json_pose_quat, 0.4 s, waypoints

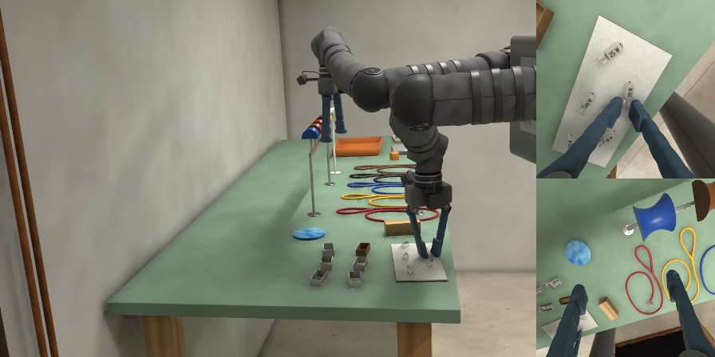R 455 -517 252, 0 0 -100, -44 -90 0, 124. L 300 -131 19, 0 0 -100, -99 -10 0, 12. Camera 713 1288 562, -3 -97 -23, -100 5 -8
{"right": {"position": [0.455, -0.517, 0.252], "rotation": [0.001, 0.974, -0.227, 0.001], "gripper": 0.124}, "left": {"position": [0.300, -0.131, 0.019], "rotation": [0.001, -0.743, 0.670, -0.001], "gripper": 0.012}}

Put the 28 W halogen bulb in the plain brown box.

{"left": {"position": [0.304, -0.133, 0.035], "rotation": [-0.045, -0.774, 0.632, -0.014], "gripper": 0.009}}
